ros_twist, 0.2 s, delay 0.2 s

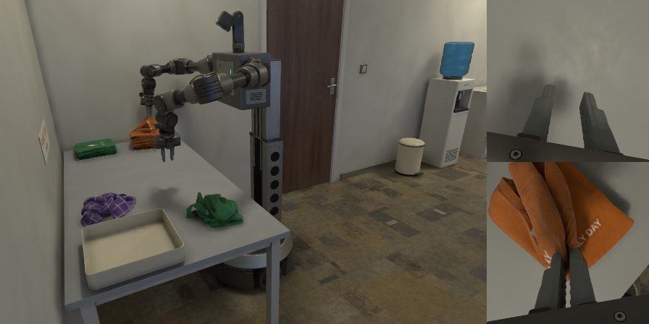R 449 -563 981, 11 5 -99, -78 -61 -12, 6. L 523 181 932, 1 -26 -97, -100 -2 -1, 28. Base. Camera 840 1628 1454, -41 -84 -36, -89 45 -2

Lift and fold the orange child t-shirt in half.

right_twist: {linear: {x: 0.069, y: 0.035, z: 0.109}, angular: {x: -0.04, y: -0.03, z: -0.09}}
right_gripper: {position: 0.008}
left_twist: {linear: {x: 0.000, y: 0.000, z: 0.000}, angular: {x: 0.00, y: 0.00, z: 0.00}}
left_gripper: {position: 0.028}
cmd_vel: {linear: {x: 0.000, y: 0.000}, angular: {z: 0.00}}
